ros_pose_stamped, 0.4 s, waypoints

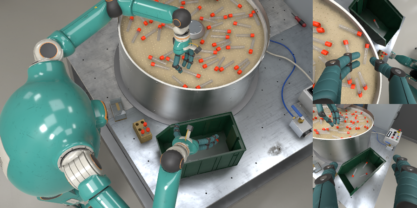R 459 -227 1105, 65 50 -57, 68 -71 15, 126, tips 0 -75 146, 12 74 147, -12 74 147. L 546 79 1064, 1 -28 -96, -87 -47 13, 22, tips 0 20 145, 12 -19 147, -12 -19 146. Base. Camera 13 -798 2522, 22 45 -87, 93 -37 4
right_pose: {position: {x: 0.4591, y: -0.2268, z: 1.1053}, orientation: {x: -0.810, y: -0.362, z: -0.449, w: 0.107}}
right_gripper: {position: 0.1261}
right_thumb: {thumb_x: 0.0000, thumb_y: -0.0749, thumb_z: 0.1456}
right_index: {index_x: 0.0115, index_y: 0.0736, index_z: 0.1467}
right_middle: {middle_x: -0.0115, middle_y: 0.0736, middle_z: 0.1467}
left_pose: {position: {x: 0.5462, y: 0.0791, z: 1.0636}, orientation: {x: 0.855, y: -0.498, z: 0.077, w: 0.121}}
left_gripper: {position: 0.0220}
left_thumb: {thumb_x: 0.0000, thumb_y: 0.0201, thumb_z: 0.1453}
left_index: {index_x: 0.0115, index_y: -0.0191, index_z: 0.1470}
left_middle: {middle_x: -0.0115, middle_y: -0.0190, middle_z: 0.1462}
base: {forward: 0.0000, left: 0.0000, turn_left: 0.000}

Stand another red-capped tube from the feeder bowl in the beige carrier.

right_pose: {position: {x: 0.4588, y: -0.2268, z: 1.1053}, orientation: {x: -0.809, y: -0.363, z: -0.450, w: 0.108}}
left_pose: {position: {x: 0.6088, y: 0.0806, z: 1.0284}, orientation: {x: 0.911, y: -0.412, z: -0.008, w: 0.004}}
left_gripper: {position: 0.0216}
left_thumb: {thumb_x: 0.0000, thumb_y: 0.0195, thumb_z: 0.1453}
left_middle: {middle_x: -0.0115, middle_y: -0.0191, middle_z: 0.1462}
